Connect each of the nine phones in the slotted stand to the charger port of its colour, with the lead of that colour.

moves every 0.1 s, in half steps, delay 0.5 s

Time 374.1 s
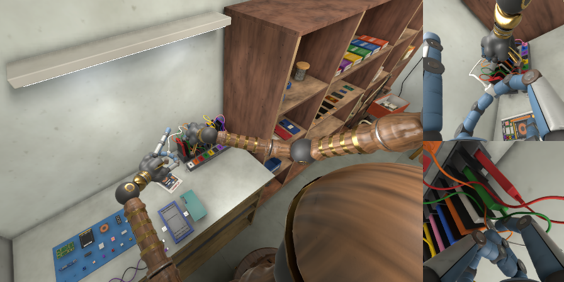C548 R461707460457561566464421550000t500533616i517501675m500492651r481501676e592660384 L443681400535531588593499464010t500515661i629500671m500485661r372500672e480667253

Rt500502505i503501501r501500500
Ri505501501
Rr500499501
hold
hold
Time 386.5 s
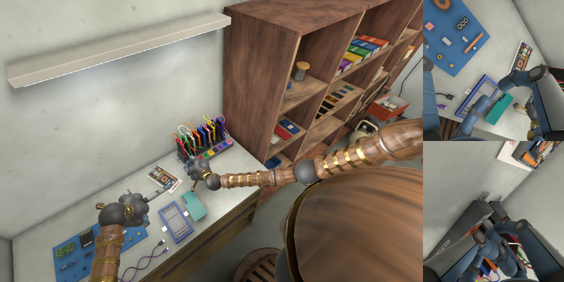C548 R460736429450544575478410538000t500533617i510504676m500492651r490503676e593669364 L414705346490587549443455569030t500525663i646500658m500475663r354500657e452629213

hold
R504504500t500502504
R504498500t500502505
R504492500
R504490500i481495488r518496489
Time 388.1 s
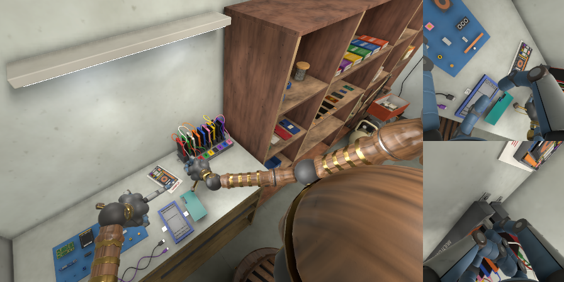C548 R460737429450544574478410539000t500533617i510502676m500492651r490501676e593669364 L414705346490587549443455569030t500525663i646500658m500475663r354500657e452629213

Rr511497499
Rr508498499
Rt500502504i499499501r499500501
Rr493501502
Rt500502505r487502503
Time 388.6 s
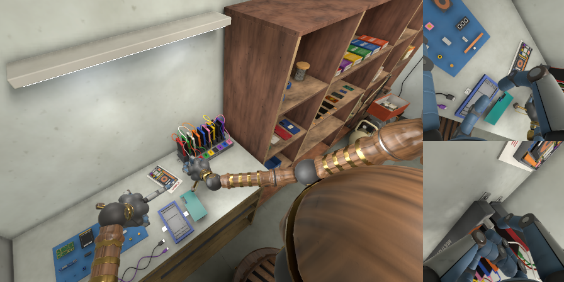C548 R461737429450544575478410538000t500533616i521501677m500492651r480501677e593669364 L414705346490587549443455569030t500525663i646500658m500475663r354500657e452629213

R504498496i499500500r494501502 Lt500497500m500503500
R511490486r498500501 Lt500497498i499500501m500506497r502500502
R521482475r502498500 Lt500498500i500500499m500502500r499500500
R532470463r503499499 Lt500496498i499500501m500506496r502500502
R538458460 Lt500500501i501500499m500499501r500500499
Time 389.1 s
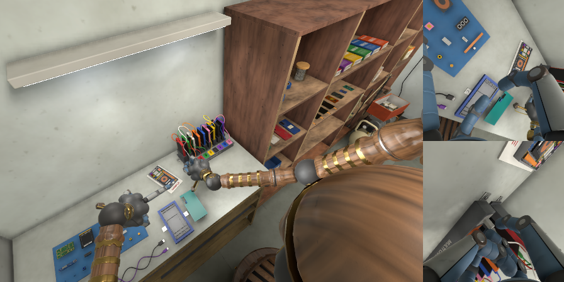C548 R461737429450544574478410539000t500533617i518500679m500492651r487499678e593669364 L414705346490587549443455569030t500525663i646500658m500475663r354500657e452629213

R541440474502500500500 Li504500496
R540424494t500502504 Li503500497r496500496
R540412512502498500500 Lr497500497
R541404520504498500500t500502505 Li503500497r497500497
R541400524504498500500 Lr497500497
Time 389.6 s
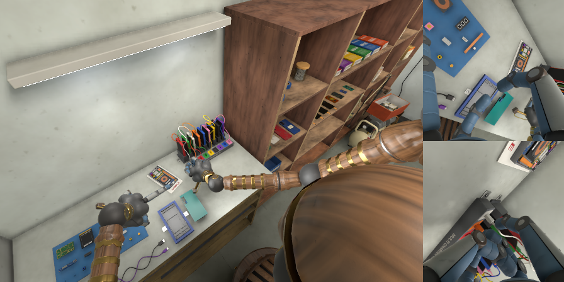C548 R464733424450545574477411539000t500533617i517500679m500492651r482500679e600672359 L414706346491587549443455569023t500522662i643500660m500479662r354500658e452629213

R541400524504498500500 Lr497500497
R541400522504498500500 Lr497500497
R541402522504498500500
R541402526504498500500 Lr497500497
R543406526502498502500 L504500498
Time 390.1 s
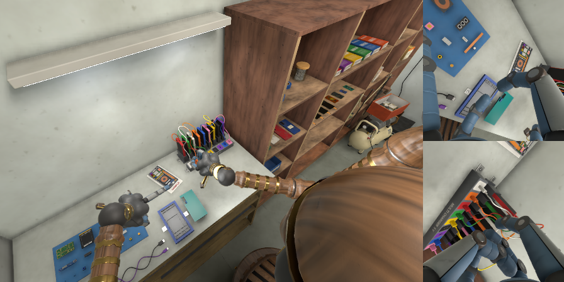C548 R475713422449544574476410538000t500533617i517500679m500492651r483500679e613678347 L414705346490587549443455569024t500522662i644500660m500478662r359500662e452629213

R551414534t500502504 L515506487494500500500e486480497
R556420543502500500500 L527514469488500499500r494500495e474460493
R560424549t500502505 L540526450484500497500r494500495e485466487
R562426551 L549534436480500495500e497480484
R564426551 L553538430476502495500r495500496e503490486
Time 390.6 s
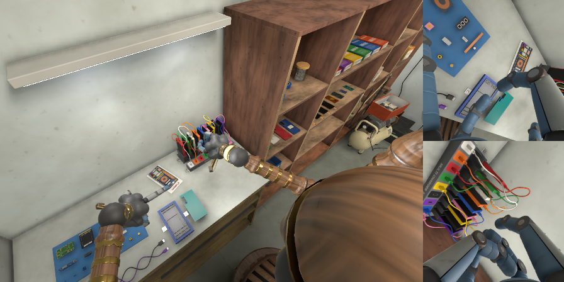C548 R485686429447543573475410535000t500533617i517500679m500492651r483500679e618679341 L414705346490587549443455569024t500522662i644500660m500478662r362500665e452629213

R562428551 L555540430474502495500r495500496
R564428553 L553546434472500495500r495500496
R562430553e502494552 L549552442472500495500r496500496
R562428553 L540564452470500495500r497500497
R562432551500500500500t500502504 L532572461468500495500
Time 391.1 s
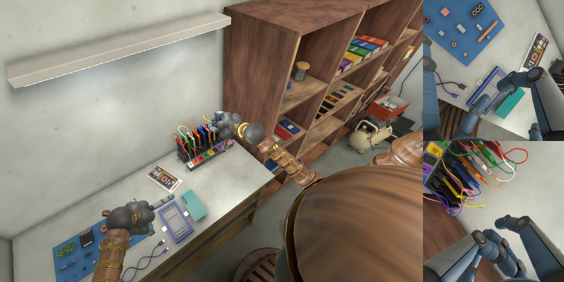C548 R500664441446542573475409534000t500533617i517500679m500492651r483500679e619679342 L422712336492592539442464573024t500522663i644500660m500478662r361500664e449622209

R548444540 L523564475472500495500
R537460530t500502505 L517546483480500495500e492520542
R519478513 L510522490
R510490500
hold
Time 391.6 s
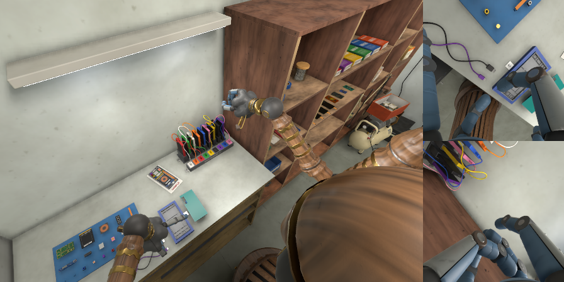C548 R516644455446542573475409534000t500533617i517500679m500492651r483500679e620678353 L435726318497599515441486579024t500522663i644500660m500478662r355500659e449622210

R504500498
hold
hold
R504500502t500502504 L502500502
R504502502 L502500504
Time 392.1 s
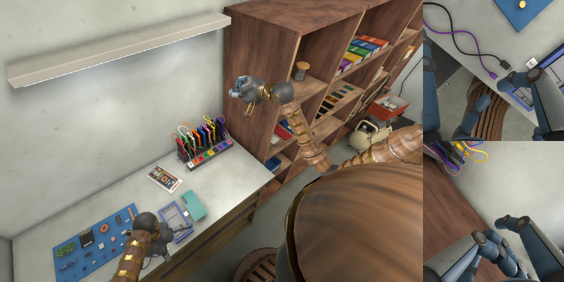C548 R523635462446542573475409534000t500533616i517500678m500492651r483500679e620676361 L438737313500600500441500580024t500522663i644500660m500478662r354500658e447626217

R504502502t500502505
hold
hold
L502510498498508502500i502500498
L500522496498516502500t500498499i501500499m500504498r501500501
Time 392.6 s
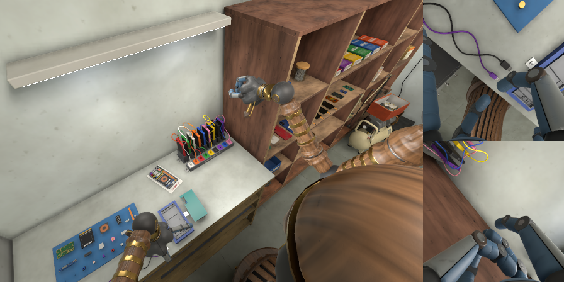C548 R524635462446542573475409534000t500533617i517500678m500492651r483500679e620676361 L438737314500600500441500580024t500522663i644500660m500478662r354500658e447626218

L498534494500524500500t500499500i503500498m500501500r499500500
L498542490500528500500t500497498i502500498m500505497r502500502
Rt500502504 L500542492500522500500t500500501i503500497m500499501r500500499
L502534496500512500500
Rt500502505 L502524498r497500497
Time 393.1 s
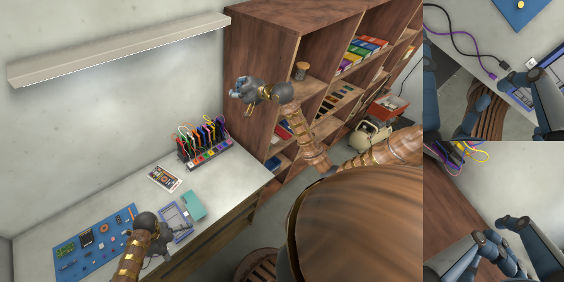C548 R524636462446542573475409534000t500533616i517500678m500492651r483500679e620676361 L438738314500600500443500582024t500522663i643500660m500478662r354500658e447626219

L502516498
L504508498
hold
L506498496500498502500r495500496
L510498492500494500500
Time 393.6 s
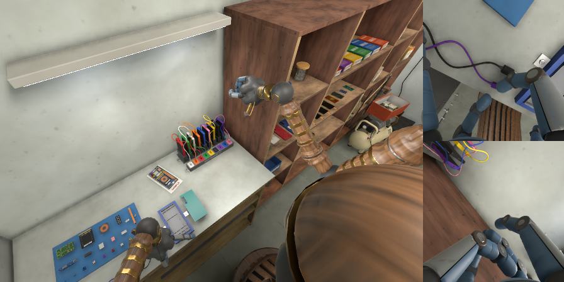C548 R523636462446542573475409534000t500533617i517500678m500492651r483500679e620676361 L437749312500600499460501592020t500521662i645500658m500481662r358500661e445627223

L517498487500488500500r497500497
Rt500502504 L519498483500484500500
L519498485500486500500r501500500
Rt500502505 L514498493500488500500e517514489
L510500504
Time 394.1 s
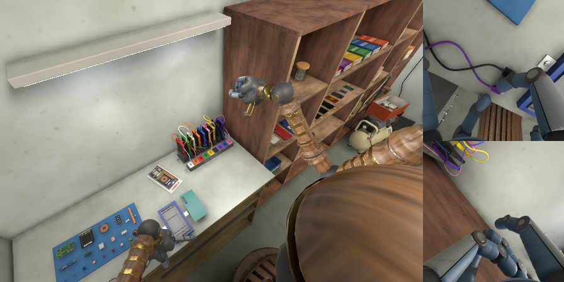C548 R524636462446542573475409534000t500533617i517500678m500492651r483500679e620676361 L438752312499600499459500591022t500521663i646500658m500480662r356500660e446628223

L505500512r499500500
L502500510r500500501
Lr500500501
hold
hold
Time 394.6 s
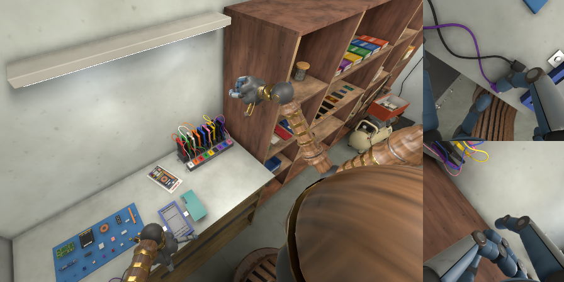C548 R524636462446542573475409534000t500533617i517500678m500492651r483500679e620676360 L441752309500600499448500586022t500521663i646500658m500480662r355500658e450630218

Rt500502504
Lr499500499
Rt500502505 L502498498
hold
Lr498500498
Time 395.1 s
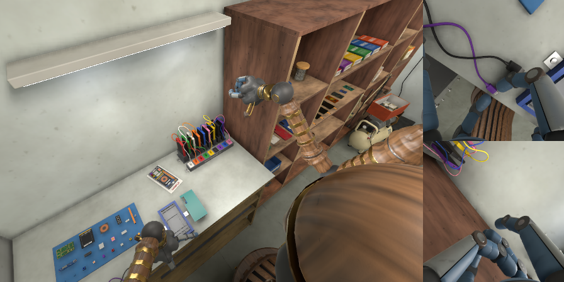C548 R523636462446542573475409534000t500533617i517500678m500492651r483500679e620676360 L442752311500600499448501585022t500521663i646500658m500480662r354500658e450631220

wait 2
L502496500500508502500
L500496502500514502500
Rt500502504 L500502502500510500500
L502508500
Rt500502505
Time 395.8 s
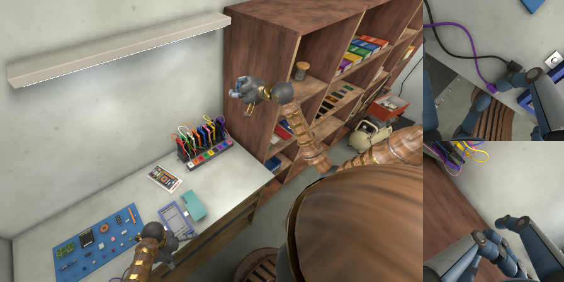C548 R523636462446542573475409534000t500533616i517500678m500492651r483500679e620676360 L442752310500600499448501585022t500521663i646500658m500480662r356500659e450631220

L502502498
L502502498500500500500
hold
hold
L502504498m500499501
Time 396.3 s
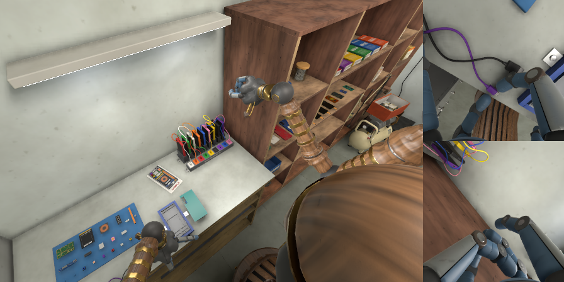C548 R523636462446542573475409534000t500533617i517500678m500492651r483500679e620676360 L441753311500600499454500589021t500520662i646500658m500480662r356500659e448630221

hold
Rt500502504 L504504498t500501502
hold
Rt500502505 Lt500502502m500499502
hold
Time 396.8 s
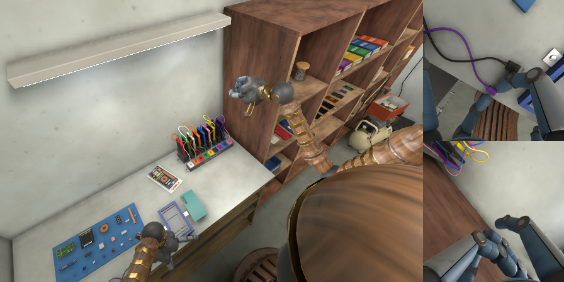C548 R524636462446542573475409534000t500533617i517500678m500492651r483500679e620676360 L441753311499600500454500589021t500520662i646500657m500480662r356500659e449630221

Lt500499502m500501502r498500498
Lt500496501m500504501
L502506498
Lt500496500m500505500
Lt500496501m500504501
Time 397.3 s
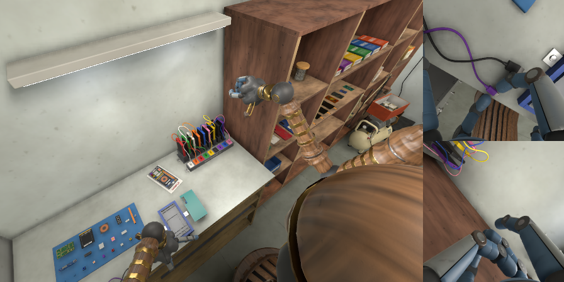C548 R524636462446542573475409534000t500533617i517500678m500492651r483500679e620676360 L441753311499600500454500589021t500520662i646500657m500480662r356500659e449630221

Rt500502504 Lt500496501m500504501
Lt500499500m500502499
Rt500502505 Lt500493495i494500505m500512492r501500500
Lt500488491i493500506m500520485r504500504
Lt500486490i492500506m500522483r507500506
